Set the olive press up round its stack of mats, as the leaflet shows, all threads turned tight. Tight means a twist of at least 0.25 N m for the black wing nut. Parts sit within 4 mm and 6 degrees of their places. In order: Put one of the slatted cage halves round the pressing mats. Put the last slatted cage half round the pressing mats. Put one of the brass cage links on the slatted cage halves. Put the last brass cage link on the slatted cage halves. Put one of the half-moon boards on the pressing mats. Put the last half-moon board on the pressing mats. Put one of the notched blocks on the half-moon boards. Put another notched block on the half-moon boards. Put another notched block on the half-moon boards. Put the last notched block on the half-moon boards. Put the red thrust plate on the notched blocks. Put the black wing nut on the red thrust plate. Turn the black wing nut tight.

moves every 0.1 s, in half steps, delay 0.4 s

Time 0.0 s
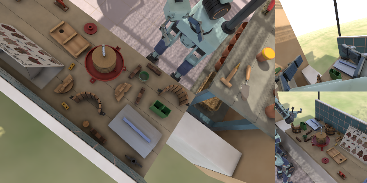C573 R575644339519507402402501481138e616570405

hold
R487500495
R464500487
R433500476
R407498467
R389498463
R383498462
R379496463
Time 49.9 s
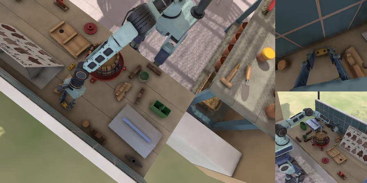C573 R438745293458580458429500571045e530636357

R540478524500500498500
R538476524
R540476526500502498500e474454568
R558460538500522498500e485442574
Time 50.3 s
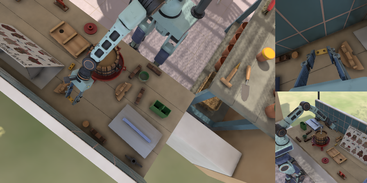C573 R451732300457580457429500571045e533616366

R580438551500544498500e532426551
R591430553500558500500e569426520
R588436550502566498500
R578442548502570498500
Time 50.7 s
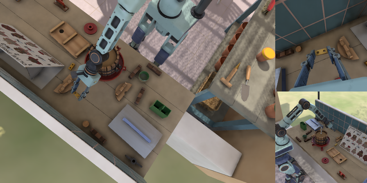C573 R460726306455580460435501576045e529604379

R574444550502568498500
R574450548500568498500
R580456549500570498500
R589470553502570498500
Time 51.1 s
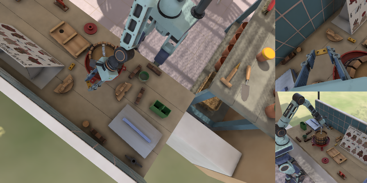C573 R478711317442580485475501597045e544591382

R595486554502568498500
R591504553502560500500
R584518550500552500500
R554530537500534500500
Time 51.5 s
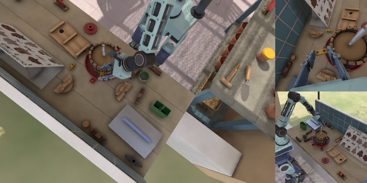C573 R495701328442580515525500597045e553587381

R520536522500518498500
R502526511
hold
R500500500
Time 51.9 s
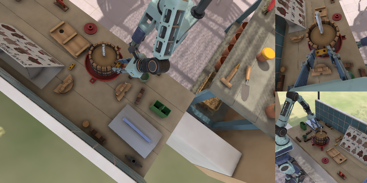C573 R512704338450580534557501582045e557588377

hold
hold
hold
R498502500
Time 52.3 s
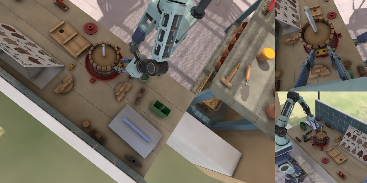C573 R512707339452580536560500580045e556590376

R496504499
R496504499
R496504497
R494506499500500502500
R494506499
R496506499
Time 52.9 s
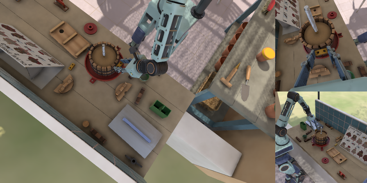C573 R512708339452580536560500580045e555590375

R498508500
R498510500
R500510500
R500508500
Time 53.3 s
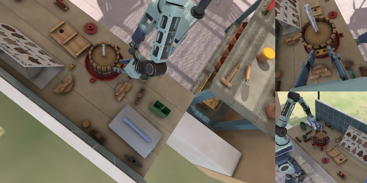C573 R510709339452580536560500580045e555591374

R500510500
R500510500
R502510498
R502510500
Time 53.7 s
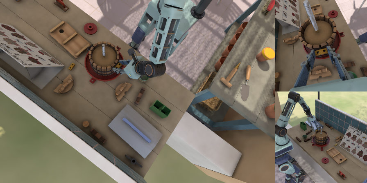C573 R510711339452580536560500580045e555592373

R500510500
R498510500
R500510500
R500500500
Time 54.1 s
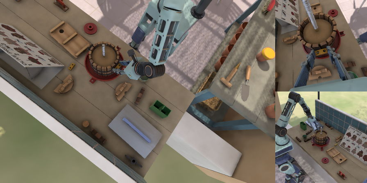C573 R510714339452580536560500580045e554593372

hold
hold
hold
hold
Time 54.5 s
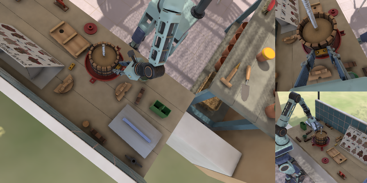C573 R510715339451580536560500580045e554594371

hold
R500500500500500500523
hold
hold
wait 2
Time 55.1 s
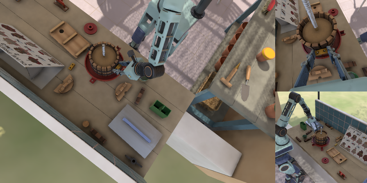C573 R510715339452580536560500580045e554594372

R507488495
R519468486
R511454476
R491448465
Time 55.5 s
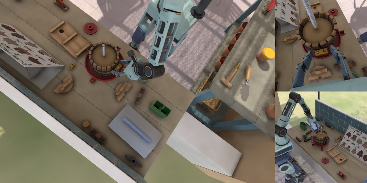C573 R510715339452580536560500580069e554594372

R451456461
R415466456
R388478461
R376486469
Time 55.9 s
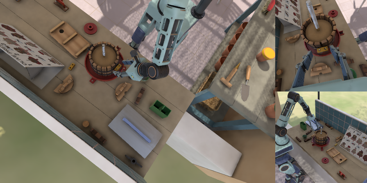C573 R511706334451580535560501580069e556592373

R373498481500500500500
R369508492
R368520506496498497500
R374528519489496492500
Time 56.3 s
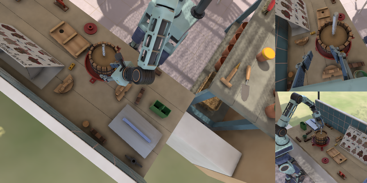C573 R490700326452580536560500580069e547598371

R382538537482494480500
R398550553472490466500
R418558573468488457500
R437566589465488450500
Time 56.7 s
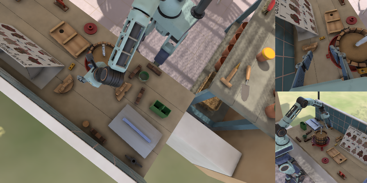C573 R462704327455583535560499580069e533608371

R458572585468490455500e403554625
R468576575475492464500e412576615
R481570555484494476500e437574581
R491556525e467550540
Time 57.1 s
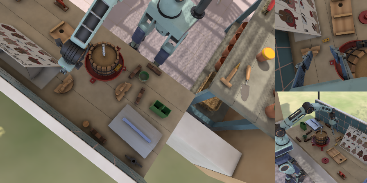C573 R444716342482598513554498584069e513614391

R499538506
hold
hold
hold
